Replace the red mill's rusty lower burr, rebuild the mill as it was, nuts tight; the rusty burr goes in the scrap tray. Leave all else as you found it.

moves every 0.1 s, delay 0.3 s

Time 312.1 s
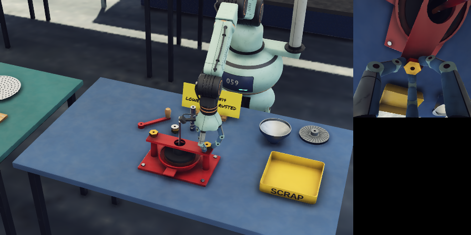C535 R533790617500600500547500588028t500479646i520510647m482511646e555685689

R499500500500525500500t500496500i503502500m496502500
R500500500500538500500t500493500i506504500m494503500
R500500500500549500500t500493500i505504500m494503500
R501500500500553500500t500496500i503503500
R500500500500553500500m498500500
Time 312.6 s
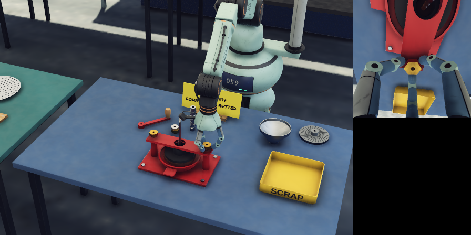C535 R533789617500600500570500571034t500476647i522512647m479513647e555685689

R500500500500553501500
R500500500500554500500
R500500500500554500500
R500500500500554500500
R500500500500554500500
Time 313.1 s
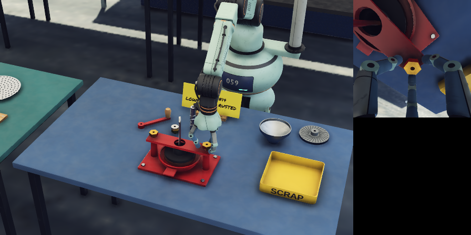C535 R533789617500600500598500481044t500470647i526515647m474515647e555685690

R500500500500554500500
R500500500500554500500
R500500500500554500500
R500500500500554500500
R500500500500554500500
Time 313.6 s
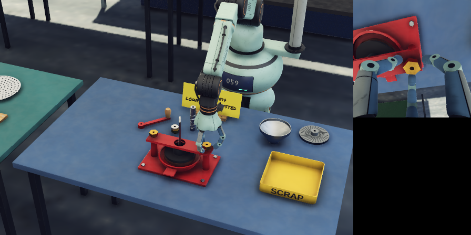C535 R533789617500600500535500406044t500470647i526515647m474515647e555685690

R500500500500554500500
R500500500500554500500
R500500500500554500500
R500500500500554500500
R500500500500553501500
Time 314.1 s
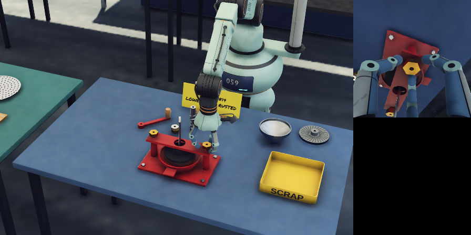C535 R533789617500600500439500420044t500470647i526515647m474515647e555685689

R500500500500554501500
R500500500500553500500
R500500500500554500500
R500500500500555500500
R500500500500554501500
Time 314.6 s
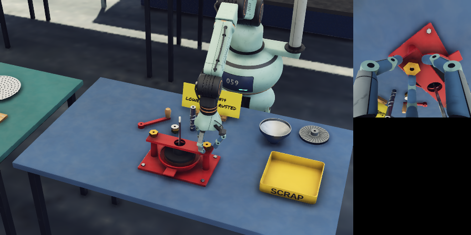C535 R533789617500600500400500509044t500470647i526515647m474515647e555685689

R500500501500554501500
R500500500500554500500
R500500500500554500500
R500500500500550501500
R500500500500532501500
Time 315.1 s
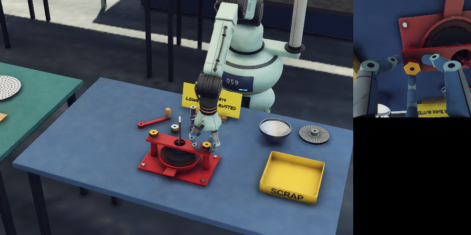C535 R533789617500600500455500589044t500470647i526515647m474515647e555685689

R500500500500511500500
R500500500
hold
Rt500506500i494497500m505497500
R500500500500498500500t500512500i489494500m511494500
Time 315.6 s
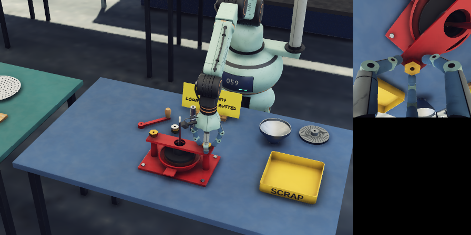C535 R533789617500600500512500599044t500470647i526515647m474515647e555685689

R500500500500494500500t500512500i489494500
R500500500500486500500t500504499i494497498m506497498
R500500500500475500500t500507496i490494494m510495494
R501501500500462500500t500512493i484490490m516491490
R500500500500452500500
R500499500500447499500m516492492
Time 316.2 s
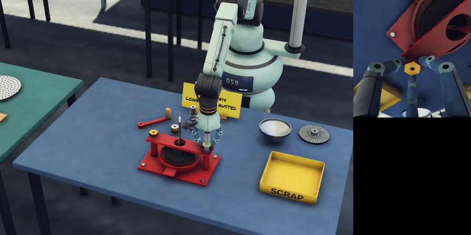C535 R533789617500600500502500600029t500478648i519512648m480511648e555685689

R500499500500445499500
R500499500500445500500i486491492
R500499500500446500500
R500499500500446499500
R500499500500446499500
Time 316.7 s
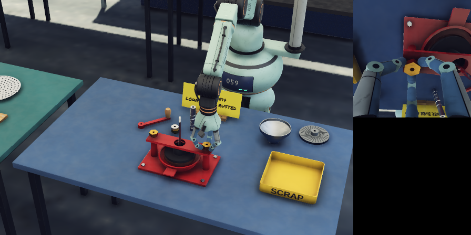C535 R533790617500600500425500566027t500479646i518511646m481510646e555685689

R500499500500447500500
R500499500500447500500
R500499500500446500500
R499499500500446500500
R499499500500446499500
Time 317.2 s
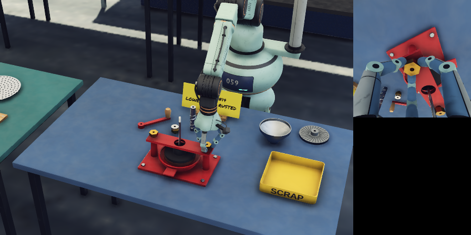C535 R533790617500600500404500471027t500479646i518510646m481510646e555685689

R499499500500446499500
R500499500500446500500
R500499500500447500500
R500499499500446500500
R499499499500445500500
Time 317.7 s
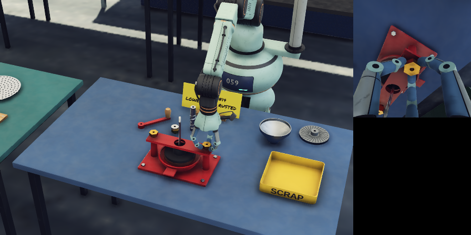C535 R533790617500600500475500403027t500478646i519510646m481510646e555685689

R500499499500445500500
R500499499500446500500
R500499499500446500500
R500499499500445500500
R500499499500445500500
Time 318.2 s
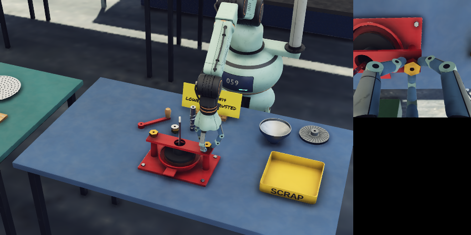C535 R533790617500600500568500427027t500478646i519510646m481510646e555685690

R500499499500446500500
R500499499500447499500
R500499499500446499500
R500499500500446500500
R501499500500449500500
